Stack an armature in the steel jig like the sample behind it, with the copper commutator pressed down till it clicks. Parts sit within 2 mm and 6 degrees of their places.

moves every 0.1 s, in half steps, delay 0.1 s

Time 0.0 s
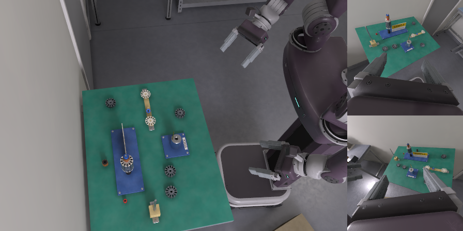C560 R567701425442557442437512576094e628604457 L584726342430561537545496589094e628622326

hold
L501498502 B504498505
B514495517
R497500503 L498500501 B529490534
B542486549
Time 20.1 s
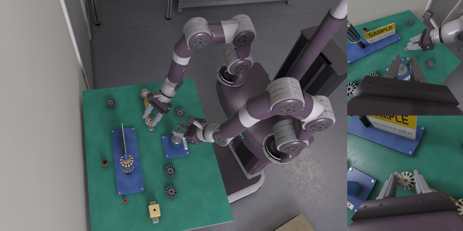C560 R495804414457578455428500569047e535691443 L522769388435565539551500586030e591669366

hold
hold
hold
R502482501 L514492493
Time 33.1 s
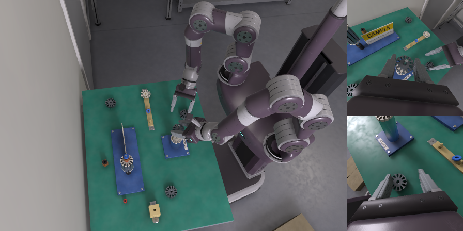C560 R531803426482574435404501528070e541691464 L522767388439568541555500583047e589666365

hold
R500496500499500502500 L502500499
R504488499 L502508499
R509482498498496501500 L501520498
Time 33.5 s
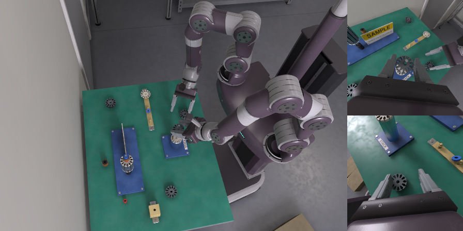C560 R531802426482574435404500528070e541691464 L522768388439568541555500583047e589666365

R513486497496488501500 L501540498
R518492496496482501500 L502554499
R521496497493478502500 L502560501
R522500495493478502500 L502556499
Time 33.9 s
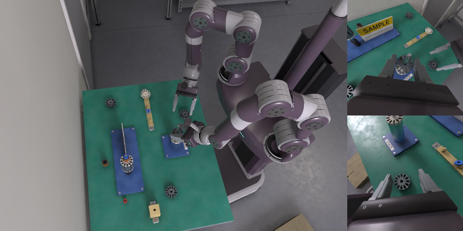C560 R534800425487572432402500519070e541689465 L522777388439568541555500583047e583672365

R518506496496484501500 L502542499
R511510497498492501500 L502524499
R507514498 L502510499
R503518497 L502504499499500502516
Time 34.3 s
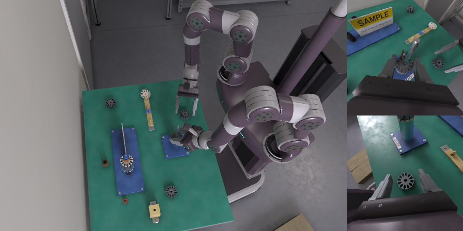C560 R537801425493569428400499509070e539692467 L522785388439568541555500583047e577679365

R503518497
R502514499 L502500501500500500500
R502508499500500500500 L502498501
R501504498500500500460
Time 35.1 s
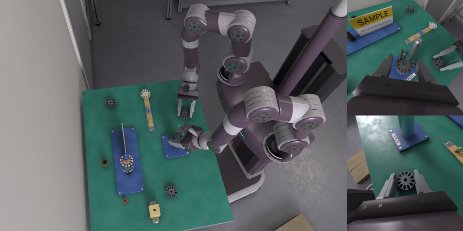C560 R537806424493569428400499509047e537697468 L522785388439567541555500583063e577680365

R502498499500500500490
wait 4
R502484501 L515494491
R501468498 L528488480
R500450494 L538482465
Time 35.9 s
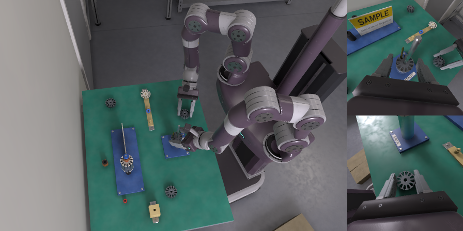C560 R537804424493569428400499509047e537696467 L523785387438567541555500583063e578679364

R498440485 L539482453500498500507
R493430473500498500500 L527490453500492500500
R485424461 L511500459500484500500
R484416452498496499500 L499508450500478500500
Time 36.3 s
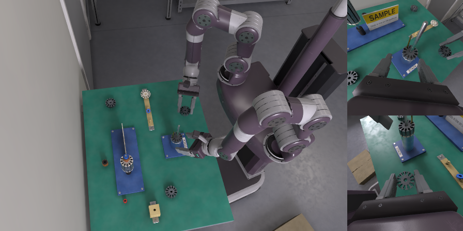C560 R535791420493570429400499509047e543683462 L530782378437567539552500585070e583676359

R481410447e541426455 L492512430500472500500e503506488
R481408445498496499500 L489514410500468500500
R479406445 L490516398500464500500
R482410443498496499500 L491518400500464500500
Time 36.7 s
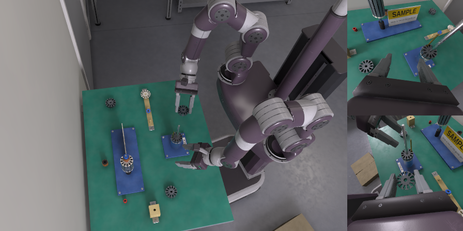C560 R531773410495570429400500507047e552668453 L528785363430567526534500594070e583678354

R482414443 L492514413498466499500
R483432448496498499500 L494510436498470499500
R487454457 L495506455498472499500
R492474469 L496508462498474499500
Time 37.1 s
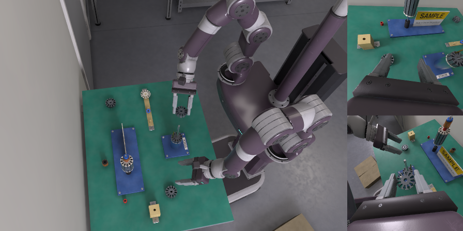C560 R527758399496570429400500505047e563658449 L526788347426567510512499599070e583681348

R495488480 L494510459498478499500
R497494489 L494516453500484500500
L490520450500488500500
R501498498 L491518463499492502500
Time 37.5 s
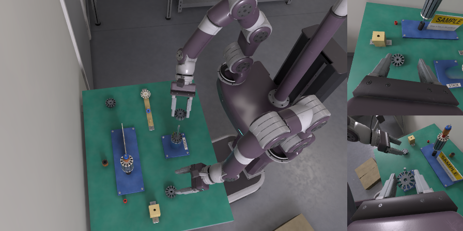C560 R526756395496570428400500505047e564657447 L524791338426567499498499600070e582684346

L495512478498494501500
L499506489
R501498502
L500500500
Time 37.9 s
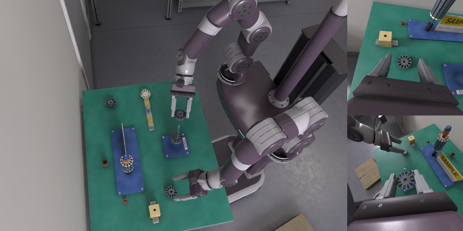C560 R526756395496570428400500505047e564657447 L523794333426567496495500600070e580687343

hold
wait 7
R501498488
R501500473e489500487
R502502461e486502482
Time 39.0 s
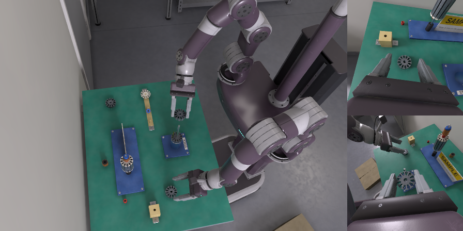C560 R526756394496570428400500505047e564657447 L523794333426567496495500600070e580688343

R501502457499498502500e489504480
R502500468e493506486
R501498480498500501500e498504491
R503498490e499502496
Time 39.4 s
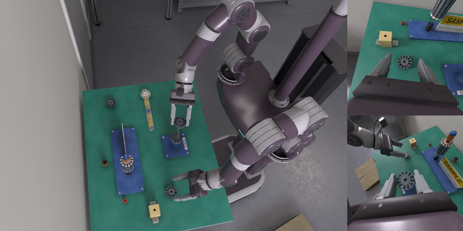C560 R526757386497570429400500504047e561658443 L523794333426567496495500600070e580688343

R503500497e497502497
R502502501e497502497 L502498501
R500506500e495504497
R500508500e495506497
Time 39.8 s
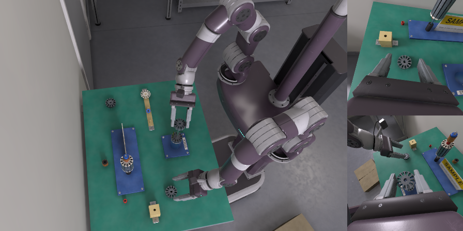C560 R526757385496569428400499505047e561658442 L523794333426567496495500600070e580688343

R502506501e495504497
R503502503e497502497
hold
hold
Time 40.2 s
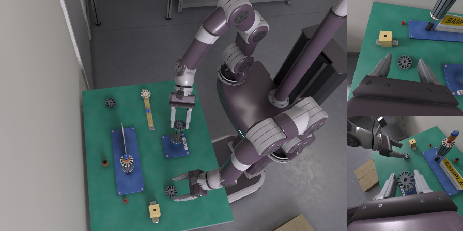C560 R526759385496569428400499505047e560659442 L523794333426567496495500600070e580688343

hold
R502506501 L496504501
R502520501 L485518502
R502534501 L481528503
R502544501 L481530503
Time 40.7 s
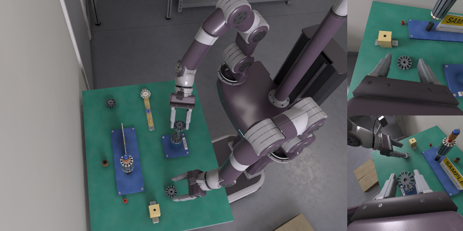C560 R526761385496569428400499505047e558660441 L521795333426567496495500600070e578689343

R502542501 L487526503
R502532501 L494524500
R501528502 L500520500
R501538502 L502518501
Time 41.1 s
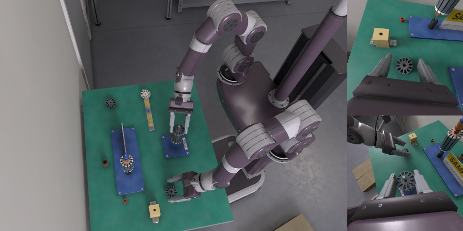C560 R526769384496569428400500505047e552666438 L518802333426567496495500600070e574695342

R502548501 L500514500
R502548501 L498508499
R502538501 L500504500500500500460
R502524501 L502500501500500500460
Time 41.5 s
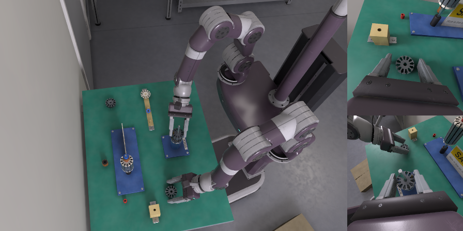C560 R526779385497569428400500504047e546673436 L518805333426567496495500600070e573698341

R504512501 L504498501500500500460
R502506501 L502498501500498500460
R502502501500500500516 L500498500500500500490
L500498500500500500490
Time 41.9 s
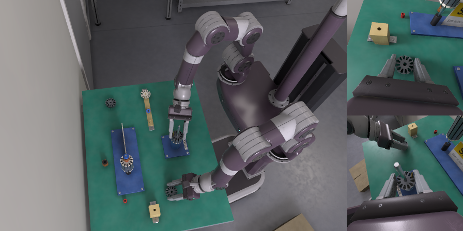C560 R526783385496569428400500505047e544676434 L518805333426567496495500600047e573699342

L502498501500500500490
hold
hold
hold
R504492518 L501480502
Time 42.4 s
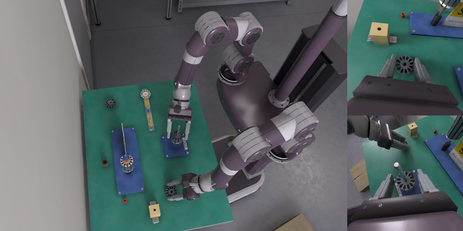C560 R526783384496569428400500505063e544676434 L518805333426567496495500600047e573699341

R500486537 L503462505
R491482558 L505446514
R479484565502502501507 L508442523500502500500
R474492551502508501500 L509452529500510500500
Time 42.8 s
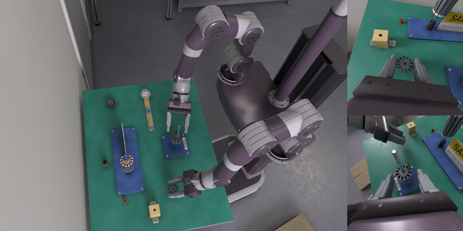C560 R525780393496569428400499505065e544674439 L519798335426567496495500600047e576693344

R469500531502516501500 L510462532502518501500
R448508532502526499500 L514452549502524501500
R421510547502534499500 L523432570500530500500
R405512562502536499500 L526420583500534500500
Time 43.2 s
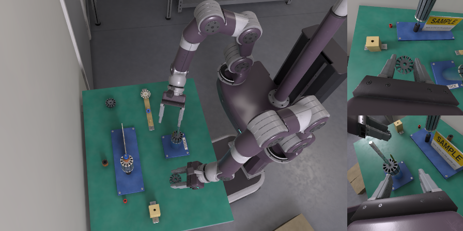C560 R515781401487570430402500519070e542673445 L521788343426567506508500600047e581684347

R398514566502538501500 L528418590502534501500
R394516565502540501500 L528418590502534501500
R394516565504542499500e486512515 L527422584502534501500e545436533
R394514565504542499500e497512510 L523434568502532501500e532448521
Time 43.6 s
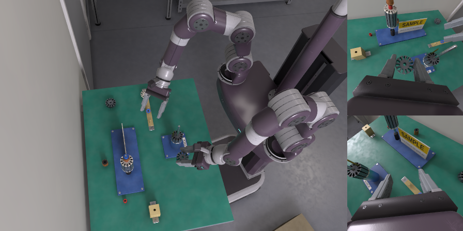C560 R494784414470571436410501544070e536677451 L527771361429567522530501595047e592669356

R394514565502540501500 L517450552502528501500
R396514566502540501500 L512464540502526501500
R403512561504540501500 L509470536502524501500
R428508547504536501500 L509468546502518501500
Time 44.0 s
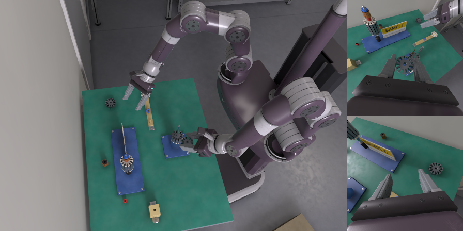C560 R472788427454572448426501567070e531684455 L530761372435567535548500588047e598661359

R452504533502530501500 L508464554500512500500
R465502524502526501500 L506470547500508500500
R465504522502522501500 L503484530502506501500
R454512525502518501500 L500494515
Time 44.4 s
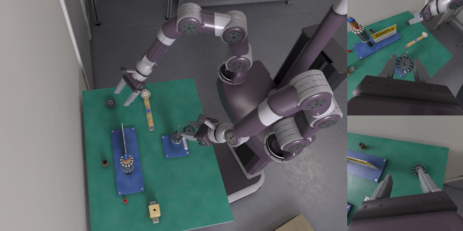C560 R462789434445573460441501581070e528687456 L531755381438567540555500584047e603657363

R445518529502512501500 L498498506
R455518521502508501500
R474512512502506501500 L501498502
R490504506
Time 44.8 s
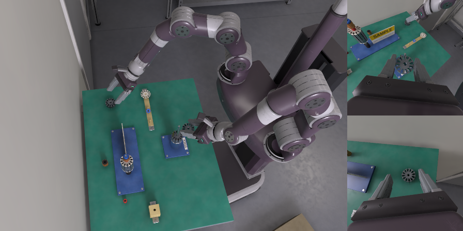C560 R452794439443574464447500585070e523692457 L530755383438567541555500583047e602657364

R498500501
hold
R500498500
hold
